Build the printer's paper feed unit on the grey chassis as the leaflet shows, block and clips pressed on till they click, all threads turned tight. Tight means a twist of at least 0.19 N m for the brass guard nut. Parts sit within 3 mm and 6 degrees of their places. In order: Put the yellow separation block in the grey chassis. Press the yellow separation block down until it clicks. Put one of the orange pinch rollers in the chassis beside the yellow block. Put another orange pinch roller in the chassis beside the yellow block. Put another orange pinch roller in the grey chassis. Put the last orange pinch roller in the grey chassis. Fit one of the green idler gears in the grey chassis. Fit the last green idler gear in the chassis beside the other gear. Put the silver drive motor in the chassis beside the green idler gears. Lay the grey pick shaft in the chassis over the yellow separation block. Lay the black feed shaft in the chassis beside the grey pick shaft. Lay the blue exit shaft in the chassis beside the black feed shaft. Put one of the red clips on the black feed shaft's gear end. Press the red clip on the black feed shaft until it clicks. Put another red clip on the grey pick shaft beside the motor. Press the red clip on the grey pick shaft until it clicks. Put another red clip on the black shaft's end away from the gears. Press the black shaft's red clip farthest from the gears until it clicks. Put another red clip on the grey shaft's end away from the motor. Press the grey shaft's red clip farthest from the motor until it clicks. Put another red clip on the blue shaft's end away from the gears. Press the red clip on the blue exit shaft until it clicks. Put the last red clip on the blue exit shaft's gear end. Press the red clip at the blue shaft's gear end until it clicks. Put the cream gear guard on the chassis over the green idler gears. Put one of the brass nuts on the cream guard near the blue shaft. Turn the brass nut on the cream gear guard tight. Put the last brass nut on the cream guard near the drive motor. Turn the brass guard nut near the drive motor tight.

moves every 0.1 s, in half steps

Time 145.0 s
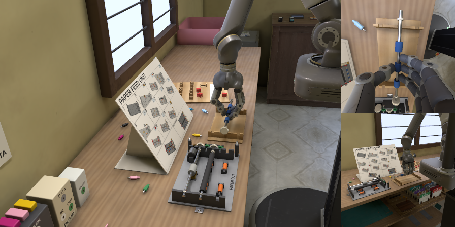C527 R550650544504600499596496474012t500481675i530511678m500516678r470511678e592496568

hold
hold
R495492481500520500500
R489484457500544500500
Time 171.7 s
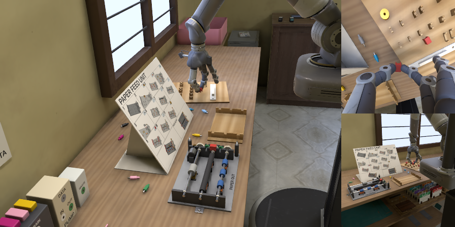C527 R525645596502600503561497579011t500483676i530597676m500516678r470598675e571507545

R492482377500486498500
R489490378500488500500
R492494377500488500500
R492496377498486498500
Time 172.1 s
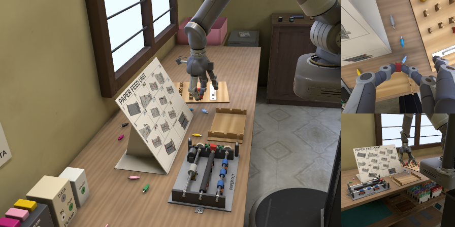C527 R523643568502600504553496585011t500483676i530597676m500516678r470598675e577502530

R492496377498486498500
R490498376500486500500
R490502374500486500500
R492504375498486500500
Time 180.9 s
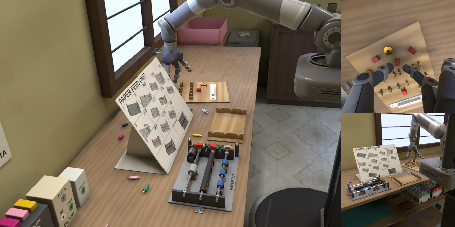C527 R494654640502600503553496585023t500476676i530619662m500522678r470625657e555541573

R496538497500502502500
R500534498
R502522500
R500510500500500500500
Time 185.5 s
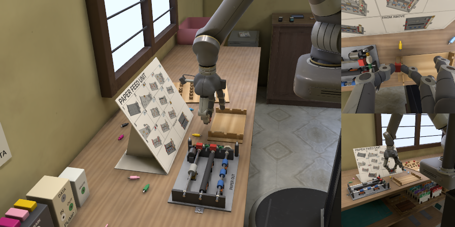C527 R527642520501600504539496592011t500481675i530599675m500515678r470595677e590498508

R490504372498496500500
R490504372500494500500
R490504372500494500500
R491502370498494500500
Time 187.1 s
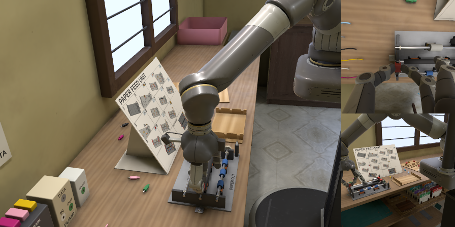C527 R513647432501600504529496595011t500481675i530599675m500515678r470594677e588530470

hold
R500502500500498502500
R500508502
R500514502
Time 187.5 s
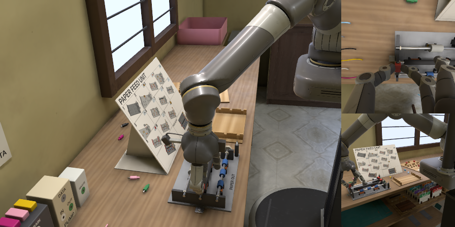C527 R513648432500600504529496596011t500481675i530599675m500515678r470594677e589530470

R500520502500498500500
R500518500
R500514500
R500508502
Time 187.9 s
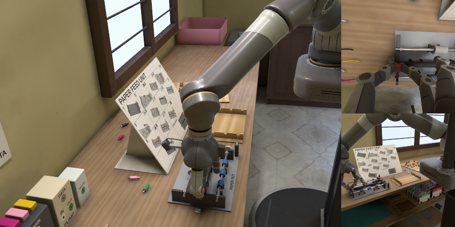C527 R513652432500600504528496596011t500481675i530599675m500515678r470594677e588532469

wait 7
Rt500505499m500493498
Rt500499500m500499500
Rt500498500m500501500
Rt500497500m500503500
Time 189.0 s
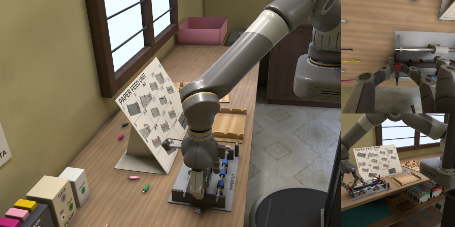C527 R513652432500600504528496596013t500480676i530599675m500516678r470594677e588532469

hold
hold
Ri500505497m500502500r500506497
Ri500514491r500517491
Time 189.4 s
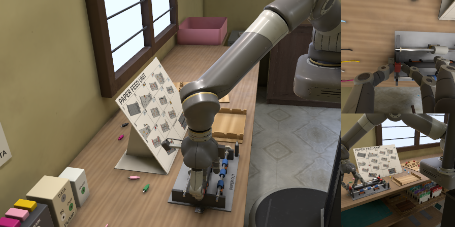C527 R513652432500600504528496596017t500478676i530599675m500519678r470595677e588532470

Ri500516490r500523486
Ri500516489m500501500r500521486
Ri500513490r500514490
Ri500509492r500509493
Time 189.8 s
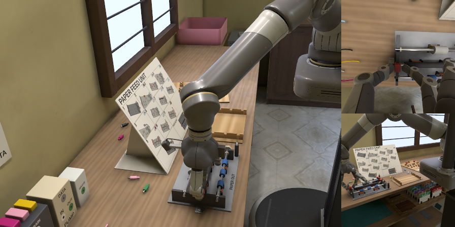C527 R513652432500600504528496596019t500478676i530618663m500520678r470619662e588532469

Ri500506495r500505496
R500486502i500504497
R500464502r500501499
R502460511502500498500
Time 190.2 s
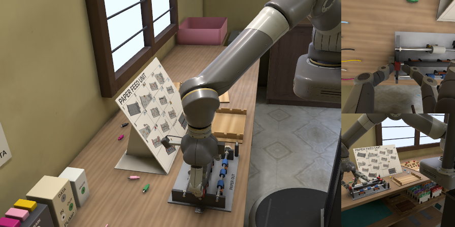C527 R513649432500600504528496596019t500478676i530625657m500520678r470624657e588530470

R509476528511500496500
R509498530511500494500
R505514515r500502498
R501522506502500498500
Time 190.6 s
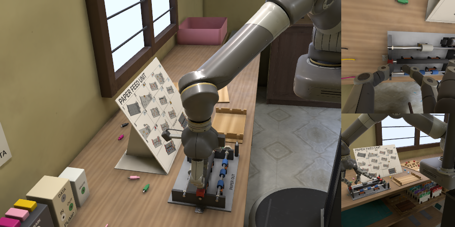C527 R514647437503600509528490596019t500478676i530624657m500520678r470623659e589529470

R500522502
R500524502
R500532502t500498501r500503497
R501532506t500496502
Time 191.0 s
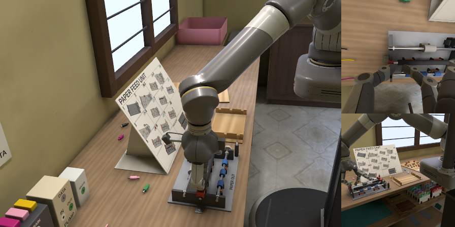C527 R514649436502600508527492596015t500482673i530624657m500520678r470623659e588530470

R503532509t500494504
Rt500492505
Rt500491505
Rt500490506
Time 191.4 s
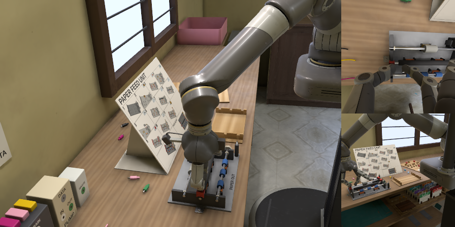C527 R514649436502600507527493596014t500482673i530624657m500520678r470622659e588530470

Rt500489506
Rt500488506
R503516509t500487506
R503490509t500486506
R502468521506498499500t500487505
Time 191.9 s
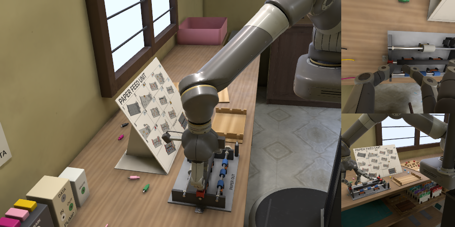C527 R514648437503600509528491596021t500476677i530624657m500520678r470622659e588529471

R507452542502492500500t500494502
R510458569500488500500t500504498
R510480591500486500500t500507497
R511494597502484500500t500507497
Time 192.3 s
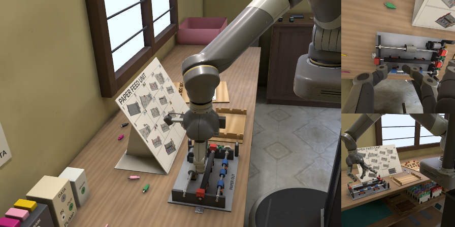C527 R516640452501600509519491598024t500473678i530624658m500520678r470622659e591517478

R511496599502486498500
R509494599500488498500
R504496600500488500500
R507494599502488500500
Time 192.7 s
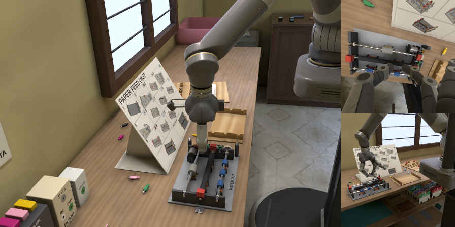C527 R518639471501600509510491599020t500476676i530624658m500520678r470622659e592508488

R509494599502490500500
R507494599500490500500
R505494598500488498500
R505494598500488498500
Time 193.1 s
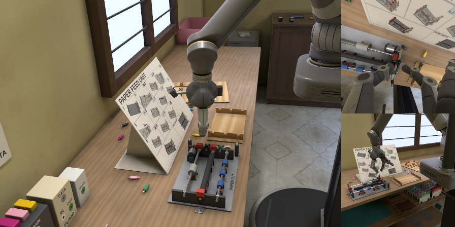C527 R519638496500600509500491600020t500477676i530624658m500520678r470622659e591501499

R507494599500490500500
R507494599502490500500
R507494599502490500500
R507494599500490500500
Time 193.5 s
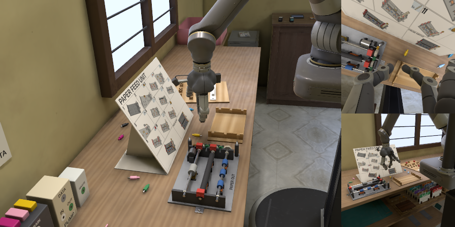C527 R521636518499600509491491599020t500477676i530624658m500520678r470622659e591497510

R506494601500488500500
R504494600500488500500
R503496598500488498500
R496498599500482498500
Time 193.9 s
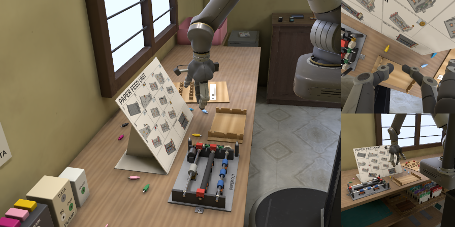C527 R522635538498600508483492598020t500477676i530624658m500520678r470622659e590494522

R488502599500472500500
R480506598500464500500
R473510595500458500500
R467512592500456500500
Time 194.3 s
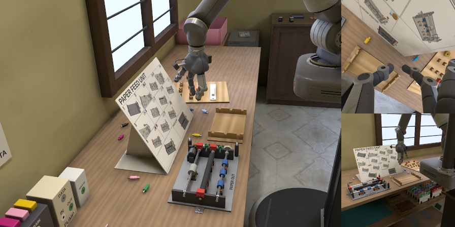C527 R518637562497600507456493590020t500477676i530624658m500520678r470622659e584496534

R467512594498454500500
R467510594498454500500
R467510596500454500500
R467512594500454500500
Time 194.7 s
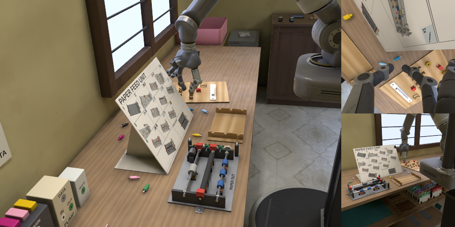C527 R510639584496600504427494568020t500477676i530624658m500520678r470622659e577502550

R465512591498454500500
R461512591498454500500
R454514587500456500500
R447516582500456500500
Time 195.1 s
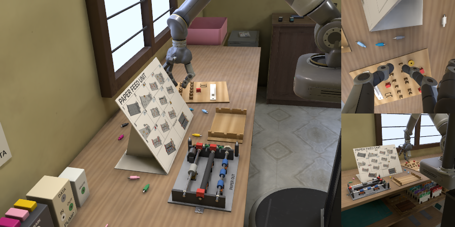C527 R501642604496600501408496539020t500477676i530624658m500520678r470622659e572511566

R441518577500456500500
R439520576502458500500
R438520574502460500500
R449522560502466502500
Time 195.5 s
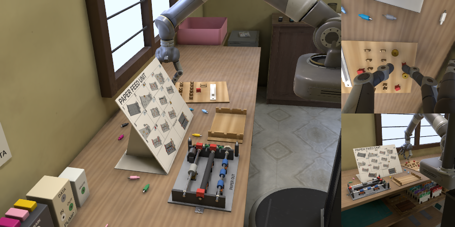C527 R488646621497600500400497506020t500477676i530624658m500520678r470622659e564528579

R467526539502478502500
R484520520502490502500
R495510505
hold
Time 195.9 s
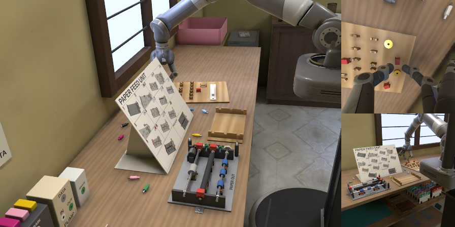C527 R483651627496600500400496495020t500477676i530624658m500520678r470622659e562536583

R500498500500500500500
hold
hold
R500512498t500498500m500503500
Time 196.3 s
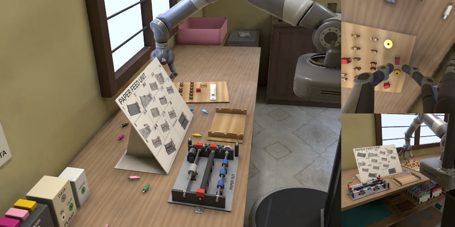C527 R483651627497600500400497495020t500477676i530624658m500520678r470622659e562536583

R500524498
R500534498
R500538498m500501500
R500532500500500502500
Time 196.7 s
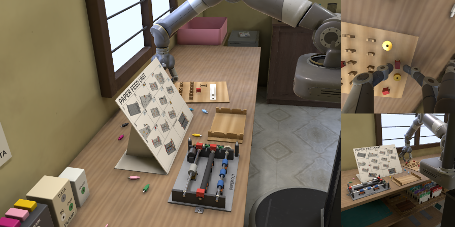C527 R483657626497600500400497496025t500475676i530624658m500523678r470622659e560540584

R500522500
hold
R500502500
hold
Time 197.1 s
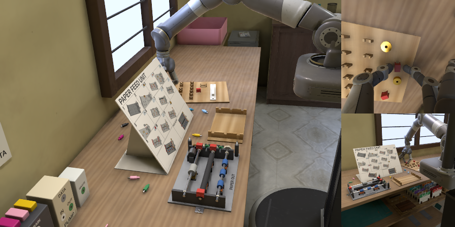C527 R483660626496600500400496496025t500475676i530624658m500523678r470622659e560541584

hold
Rt500506499m500495500r500502498
hold
Rt500506500m500495500
Rt500505500m500495500r500503497
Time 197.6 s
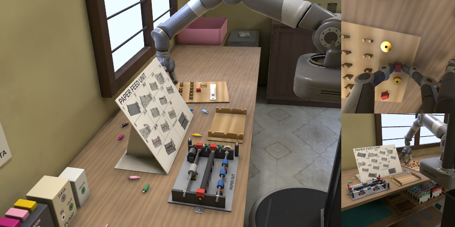C527 R483660626496600500400496496016t500479676i530624658m500519678r470621660e560541584

Rt500505500m500495500
Rt500501500m500499500
Rt500504498i500499500m500494497r500502498
Rt500507497i500495504m500488495r500499501
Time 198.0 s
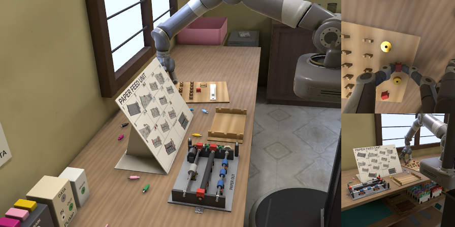C527 R483660626496600500400496496013t500481676i530624658m500517679r470621661e560541584

Rt500509496i500492507m500485493r500495504
Ri500492506m500486494r500492506
R500496500t500509496i500494505m500485494r500492506
R500488500i500494504r500492506
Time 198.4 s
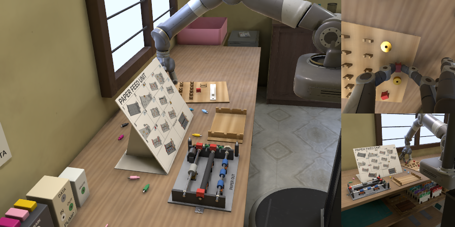C527 R483660626496600500400496496011t500482675i530613667m500516678r470614666e560541584

R500474500i500493504r500492505
R502458498
R502462498t500509497i500494503r500498501
R500480500i500493504r500496502
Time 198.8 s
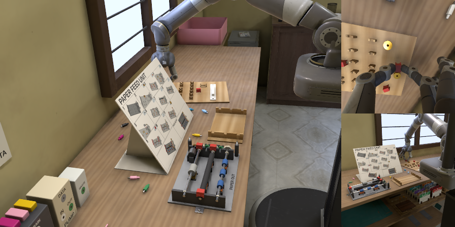C527 R483653626495600500400495496011t500482675i530605671m500516678r470606671e562537583

Ri500493504r500495503
Ri500493503
Rr500496502
R511492494
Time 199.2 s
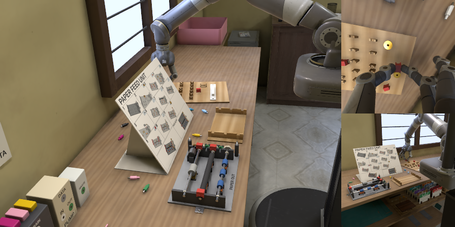C527 R483652626496600500400496496011t500482675i530597675m500516678r470601674e562537583

R528482481i500498501
R547468464i500498501r500498501e525434474
R563458452
R570454448
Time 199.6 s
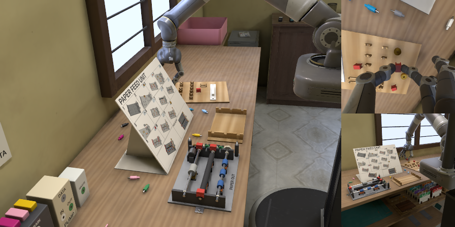C527 R491647620495600500400495495011t500482675i530595676m500516678r470599675e568523578

R573452446498498498500
R575454446
R573454444
R573452444500498498500
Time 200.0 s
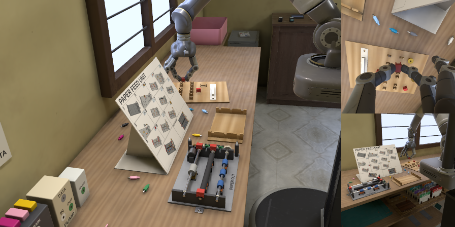C527 R507637609495600500400495495011t500482675i530595676m500516678r470598675e581505570

R573452446
R571454444498498498500
R568458439498496498500
R554466426498494498500
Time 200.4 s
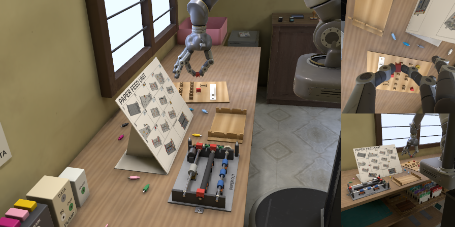C527 R525626594495600500400495492011t500482675i530595676m500516678r470598675e596492560

R534478413498490498500
R517490404498486498500
R506498399498482498500
R502500399498482498500
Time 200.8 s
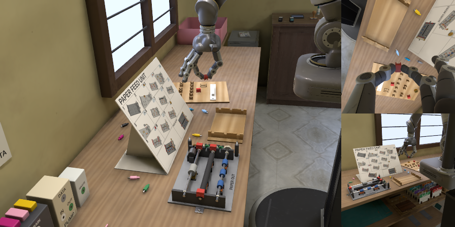C527 R530623576495600499401495484011t500482675i530595676m500516678r470598675e603487552

R500500398500482498500
R500500398500482500500
R500502396498482500500
R500502398498482500500
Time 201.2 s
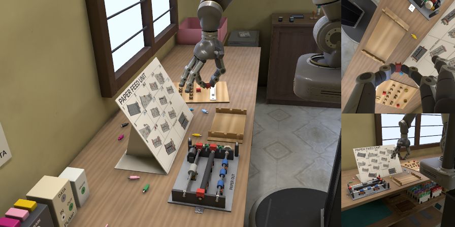C527 R530623550496600499405496468011t500482675i530595676m500516678r470598675e605486546

R500502400498482500500
R496504400498482500500
R487510400498482500500
R481514401500480500500
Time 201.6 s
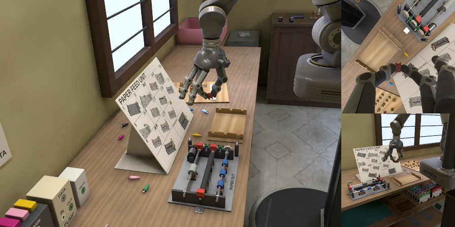C527 R529624528497600498411496455011t500482675i530595676m500516678r470598675e602487540

R477516402500478500500
R475518404498478500500
R472520406498478502500
R472520406498478502500
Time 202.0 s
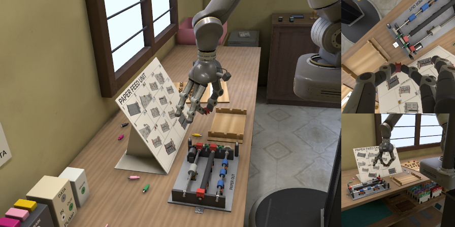C527 R523628506497600498420497441011t500482675i530595676m500516678r470598675e592491534

R475518404498478500500
R475518404500478500500
R472520406500478502500
R473518404500478502500
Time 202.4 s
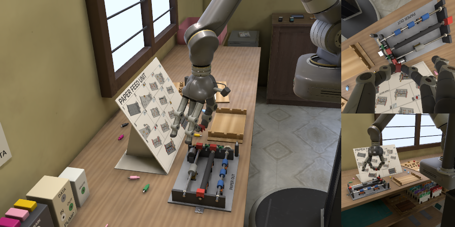C527 R517633484498600497431497428011t500482675i530595676m500516678r470598675e582499526

R475518404498480502500
R472520406498478502500
R472520408500476502500
R470520405500474502500
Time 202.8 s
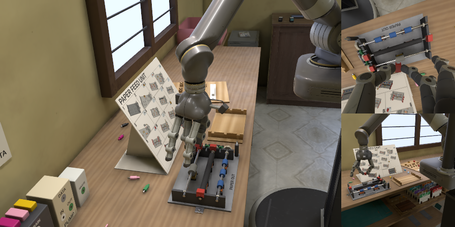C527 R511637463499600497445497417011t500482675i530595676m500516678r470598675e573509516

R468522405498472502500
R468526409498470500500
R467528411500468500500
R471528426500472502500
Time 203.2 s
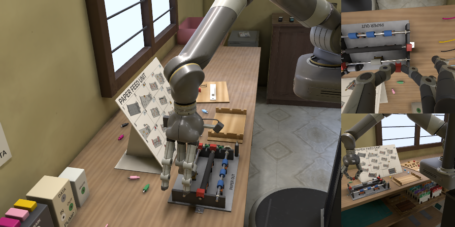C527 R504643442500600497466497406011t500482675i530595676m500516678r470598675e565524504

R482528452498482502500
R492522478498492502500
R497510495
hold
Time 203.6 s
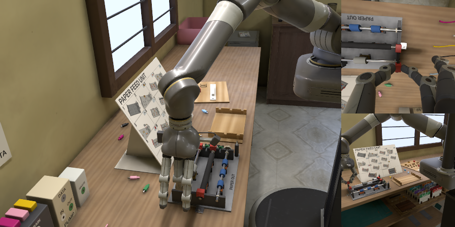C527 R501647435500600497474497404011t500482675i530595676m500516678r470598675e562531500

hold
R502504502
R502512500
R502518500
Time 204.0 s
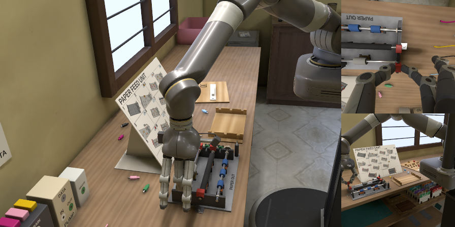C527 R501649435500600496474496404011t500482675i530595676m500516678r470598675e562531500

R502518500
R502516500500502502500
R500510500
R500504500500500500500
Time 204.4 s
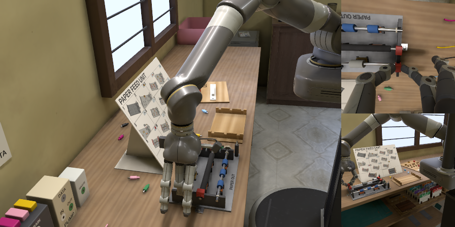C527 R502652435499600496473496404011t500482675i530595676m500516678r470598675e561533499

hold
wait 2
Rt500505499m500493498
Rt500501500m500499500
Rt500498500m500501500
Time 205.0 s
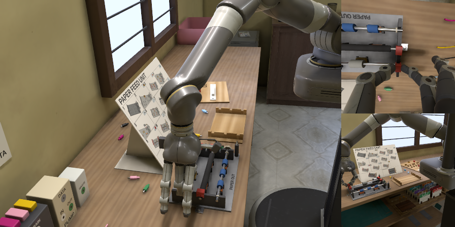C527 R502652435499600496473496404012t500482676i530595676m500517678r470598675e561533499

Rt500497500m500503500
Rm500502499
hold
Rt500499500i500509496r500508496
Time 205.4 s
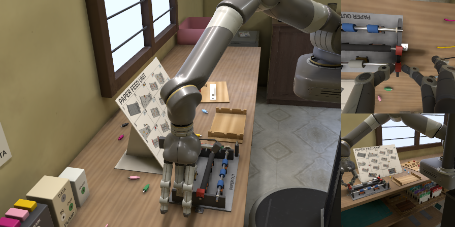C527 R502652435499600496473496404017t500479676i530595676m500519678r470598675e561533499

Rt500499500i500517491r500516491
Rt500499500i500517491m500501501r500516490
Ri500516489r500512492
Rt500499500i500514490r500509493
